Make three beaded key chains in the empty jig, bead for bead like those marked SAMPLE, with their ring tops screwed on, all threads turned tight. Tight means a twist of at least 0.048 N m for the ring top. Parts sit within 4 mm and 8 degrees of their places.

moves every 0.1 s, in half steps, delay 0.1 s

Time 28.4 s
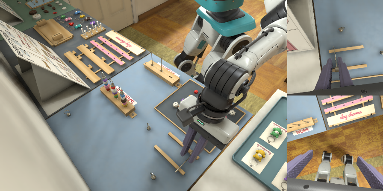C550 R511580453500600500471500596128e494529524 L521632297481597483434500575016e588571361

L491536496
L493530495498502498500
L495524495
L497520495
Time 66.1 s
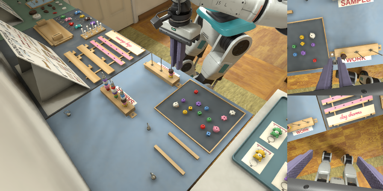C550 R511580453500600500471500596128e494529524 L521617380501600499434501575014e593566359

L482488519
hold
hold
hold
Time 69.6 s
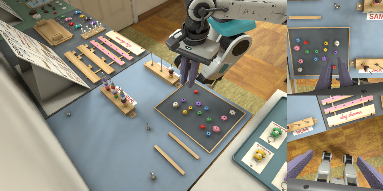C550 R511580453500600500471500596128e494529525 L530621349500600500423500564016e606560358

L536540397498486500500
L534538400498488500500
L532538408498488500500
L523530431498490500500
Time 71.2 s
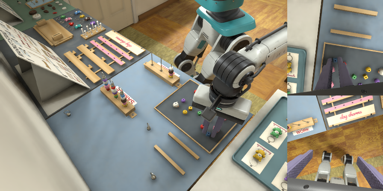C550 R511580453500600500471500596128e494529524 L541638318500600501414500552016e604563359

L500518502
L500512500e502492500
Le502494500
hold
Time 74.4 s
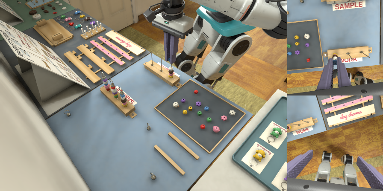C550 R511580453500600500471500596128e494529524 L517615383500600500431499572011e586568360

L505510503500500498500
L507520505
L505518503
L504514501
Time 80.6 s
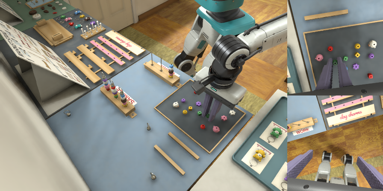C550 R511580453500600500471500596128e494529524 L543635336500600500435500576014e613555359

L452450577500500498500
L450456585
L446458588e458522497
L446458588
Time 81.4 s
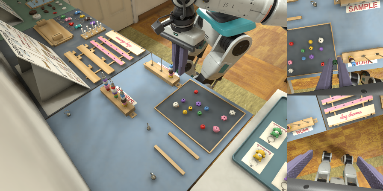C550 R511580453500600500471500596128e494529524 L520615374501600500435500576014e591566359

L446488588e423502514
L451500581e432498516
L463510562502498502500e452498513
L476512538
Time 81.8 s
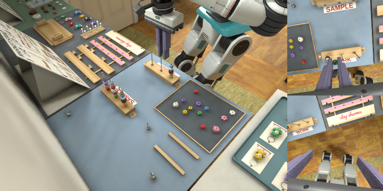C550 R511580453500600500471500596128e494529524 L510614390501600500434501576014e578566362

L488508519
hold
hold
hold
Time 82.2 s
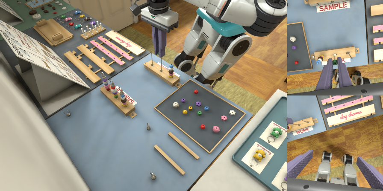C550 R511580453500600500471500596128e494529524 L508615393500600501434500575014e574566363

L504510501
L509518504
L507518503
L502514502
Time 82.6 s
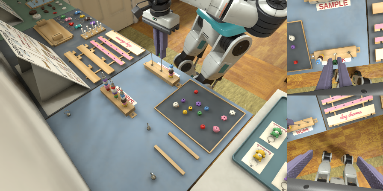C550 R511580453500600500471500596128e494529524 L509618394500600501434500575014e575567363

L500512500
L500510500
hold
hold
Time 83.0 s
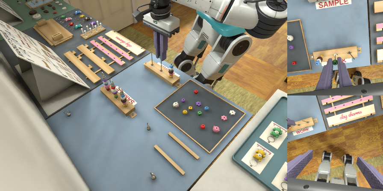C550 R511580453500600500471500596128e494529524 L509620394500600501434500575014e576568363

hold
L500514500
L500530500
L500544500
L500550500
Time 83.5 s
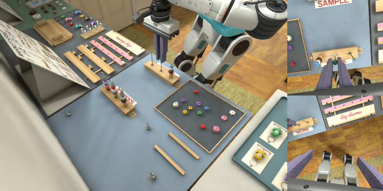C550 R511580453500600500471500596128e494529524 L509623394500600501434500575014e576569363

L500550500
L498544500
L500532502
L500518500498500500511
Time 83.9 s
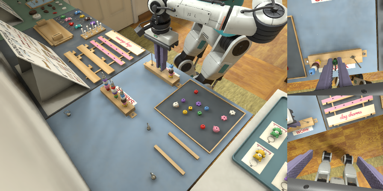C550 R511580453500600500471500596128e494529524 L509634394500600501434500575014e578573364

L500508500
hold
L500500500
hold
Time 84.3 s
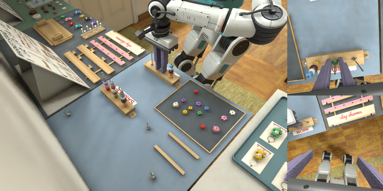C550 R511580453500600500471500596128e494529524 L509636394500600500434500575025e578574364

hold
L500482500
L500458500
L500430500
L501410496502502500500
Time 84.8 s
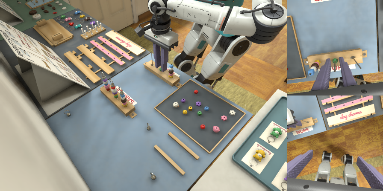C550 R511580453500600500471500596128e494529524 L509632394500600500434500575025e577572364

L509410477502510500500
L523426456500520500491
L533472431500536500500e551466480
L540518413500548498500e568480482
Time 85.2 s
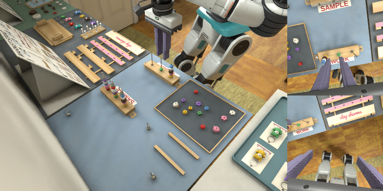C550 R511580453500600500471500596128e494529524 L512613387499600500443499582025e583564360

L542542406500550498500e569486486
L542548406500550500500
L543548408500548502500
L543546408500548500500
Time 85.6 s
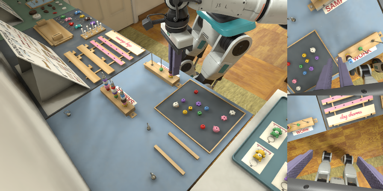C550 R511580453500600500471500596128e494530524 L521622367500600501478499597016e598561358

L540546413498546500500
L535542420498542500500
L529532438498532500500
L520520461498522500500
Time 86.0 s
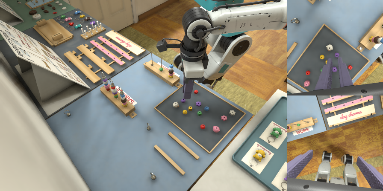C550 R511580453500600500471500596128e494529524 L530631348500600501510499599016e604559358

L508510482
hold
L500500500
hold
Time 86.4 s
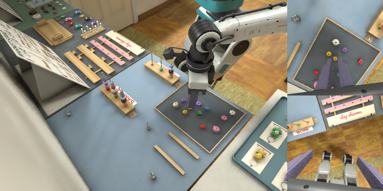C550 R511580453500600500471500596128e494529524 L531633345500600501517499599016e605559358

L500502500
L500514500
L500526500500498500500
L500528500
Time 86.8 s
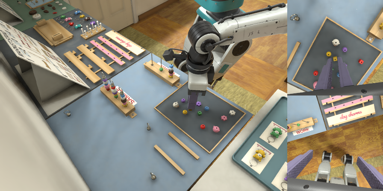C550 R511580453500600500471500596128e494529524 L532635345500600500517500599016e605560358

L498524500
L500520502
L500518500
L500514500
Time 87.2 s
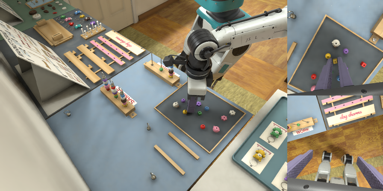C550 R511580453500600500471500596128e494529524 L532640345500600500516500599016e605561358

hold
hold
L500500500500500500493
hold
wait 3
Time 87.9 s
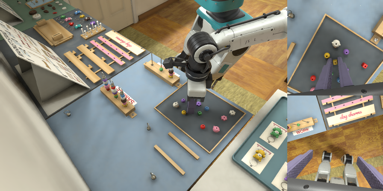C550 R511580453500600500471500596128e494529524 L532641345500600500516500599011e604561358

L498500500500500500496
hold
L500498500
hold
L500500500
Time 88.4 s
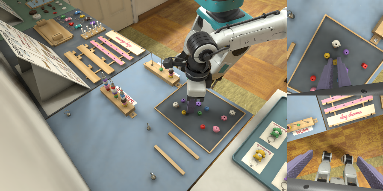C550 R511580453500600500471500596128e494529524 L531641345500600500516500599011e604561358

hold
L500498502
L497480507
L491458516498496500500
L477440544500476500500
L465432572500456500500
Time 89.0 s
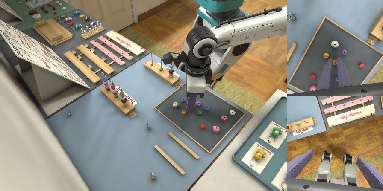C550 R511580453500600500471500596128e494529524 L531637347500600500515500599011e604560358

L459432588500448498500
L454434595502446498500
L453438597502446500500e435508505
L453446599502444500500e428506508
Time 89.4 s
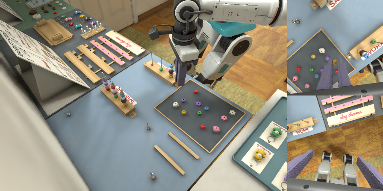C550 R511580453500600500471500596128e494529524 L522622365500600499478501598011e596562358

L451466601502444500500
L453486597500448500500
L462502576500460500500
L475510551502474502500
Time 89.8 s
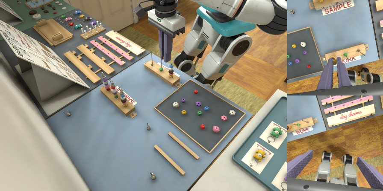C550 R511580453500600500471500596128e494529524 L511614387501600499441501581011e579565361

L487510525502486502500
hold
hold
hold
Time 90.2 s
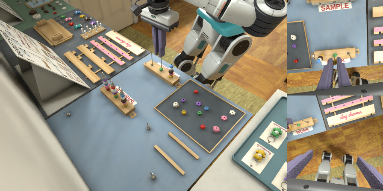C550 R511580453500600500471500596128e494529524 L508615394500600500431500572011e574567364

L506508501
L509518504
L507518505
L503514503
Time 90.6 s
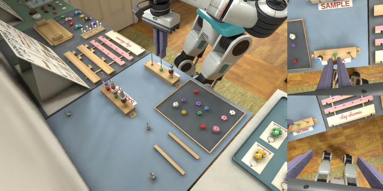C550 R511580453500600500471500596128e494529524 L509618394500600500431500572011e575568363

L500512500
L500510500
L502506500
hold
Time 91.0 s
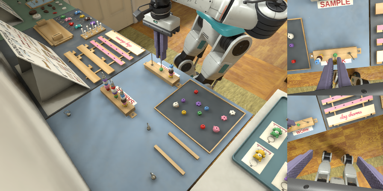C550 R511580453500600500471500596128e494529524 L509620394500600500431500573011e576569363

L500500500
hold
L500502500
L500518500
L500536500
L498546500
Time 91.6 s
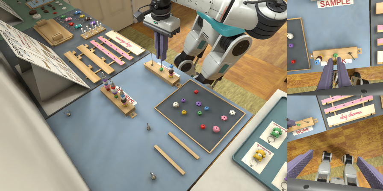C550 R511580453500600500471500596128e494529524 L509622394500600500431500573011e576569363

L498550500
L500540500
L500526500500500500511
L500512500
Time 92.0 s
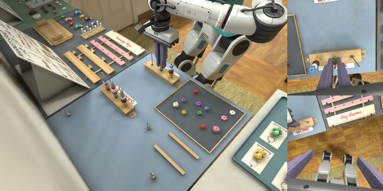C550 R511580453500600500471500596128e494529524 L509632394500600500431500573011e577573364

hold
hold
hold
hold
L500476500
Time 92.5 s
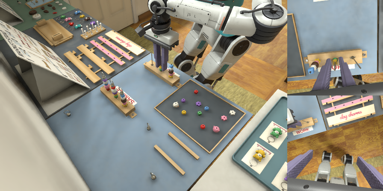C550 R511580453500600500471500596128e494529524 L509633394500600500431500573022e578573364

L500450498
L503420495
L509406488502496500500e500460490
L531432456500478500500
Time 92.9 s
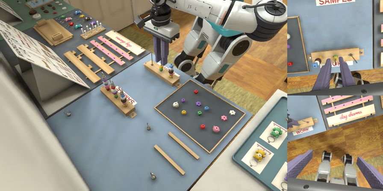C550 R511580453500600500471500596128e494529524 L510623394500600500431500573022e577570363

L552474424500458500500
L561516410502450500500
L563542410500452500500
L563554410500452498500
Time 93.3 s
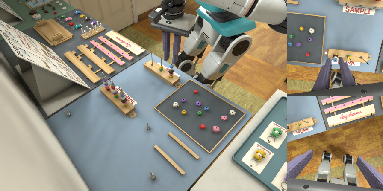C550 R511580453500600500471500596128e494529524 L521617377499600501412499548022e596562358

L561554410500452500500
L559552410498454500500
L557546417498458500500
L545536436500466500500
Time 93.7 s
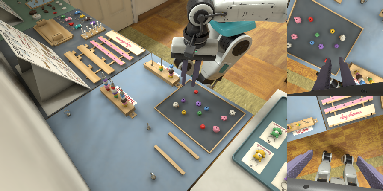C550 R511580453500600500471500596128e494529524 L534629358500600501401499514022e611556358

L529524458500478500500
L514512478498490500500
hold
L500500500
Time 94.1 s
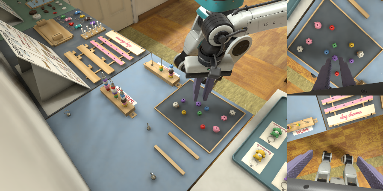C550 R511580453500600500471500596128e494529524 L540633350499600500400499500022e614554359

L500500500500500498500
hold
hold
L500514500
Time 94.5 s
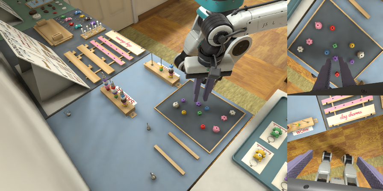C550 R511580453500600500471500596128e494529524 L540633350500600500400500500022e614554359

L500526502
L500528500
L500524500
L500522500
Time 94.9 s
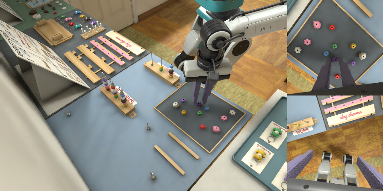C550 R511580453500600500471500596128e494529524 L540638350500600500400500500022e613555359

L500518500
L500510500
L500504500
hold
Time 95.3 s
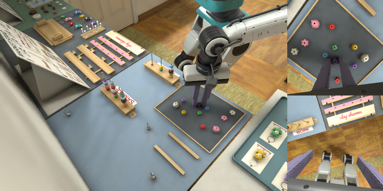C550 R511580453500600500471500596128e494529524 L540641350500600500400500500022e612556359

L500500500500500500490
hold
hold
hold
hold
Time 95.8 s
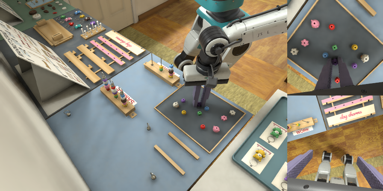C550 R511580453500600500471500596128e494529524 L540641350500600500400500500016e612556359

hold
L495480507500500500494
L488458517
L470440540500506500500
L453432562500514500500
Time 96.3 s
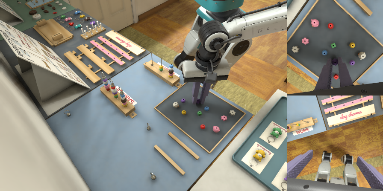C550 R511580453500600500471500596128e494529524 L539637351500600500400500500016e612556359

L443430575500518500500
L439434582502518500500e430522498
L438440586502516500500
L434446587500516500500
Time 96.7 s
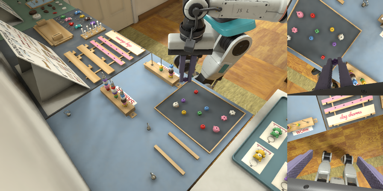C550 R511580453500600500471500596128e494529524 L527622367499600500401499512016e602560358

L432466587500518500500
L436486587500516500500
L452502567500512500500
L467510544500508500500
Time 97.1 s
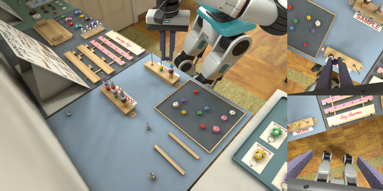C550 R511580453500600500471500596128e494529524 L512614386500600500403500524016e581565361

L485510522
hold
L500500500
hold
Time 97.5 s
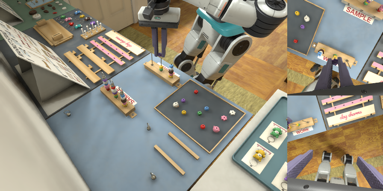C550 R511580453500600500471500596128e494529524 L508615392500600500404500528016e575567363

L500502500
L503510505502500500500
L507516511
L506516509
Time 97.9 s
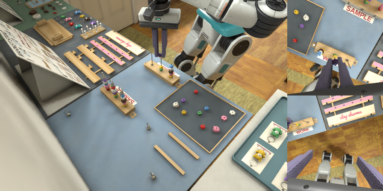C550 R511580453500600500471500596128e494529524 L509616393500600501404500528016e575568363

L503514503
L500512500502500500500
L500510500
L500506500
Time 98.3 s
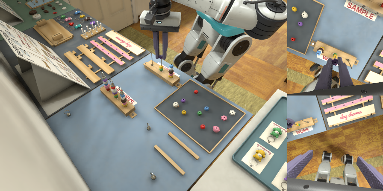C550 R511580453500600500471500596128e494529524 L509619394500600501404500528016e576569363

hold
hold
L500514500
L500528500
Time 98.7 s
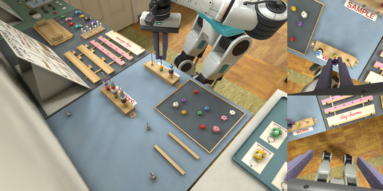C550 R511580453500600500471500596128e494529524 L509620394500600501404500528016e576569363

L500538500
L500540500
L500530500
L500520500500500502511
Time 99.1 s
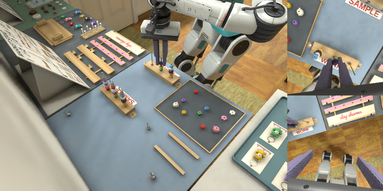C550 R511580453500600500471500596128e494529524 L509628394501600501404500528016e577572364

hold
L500502502
hold
L500500500
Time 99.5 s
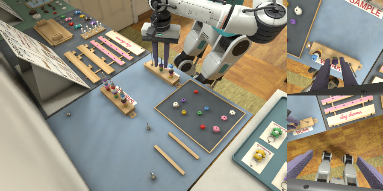C550 R511580453500600500471500596128e494529524 L509630394500600502404499528027e578573364

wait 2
L500478500
L501454496500502500500
L505436476500512500500
L510434453500526498500
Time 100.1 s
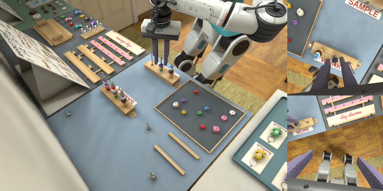C550 R511580453500600500471500596128e494529524 L509625394499600502404499528027e578571363

L517466424498548498500
L521504405498570500500
L524530392500578500500e554482486
L524544390500580500500e549484489
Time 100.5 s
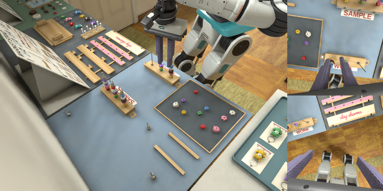C550 R511580453500600500471500596128e494529524 L513618378500600501420500560027e584566360

L523552394498578500500
L521556405496572501500
L516548429496554501500
L510534455498536500500
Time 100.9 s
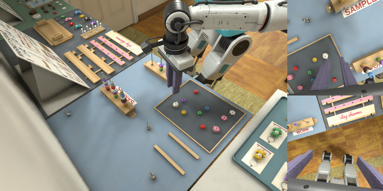C550 R511580453500600500471500596128e494529524 L518629355501600501466500594027e592564359

L505516478498518500500
L501506494498506500500
hold
hold
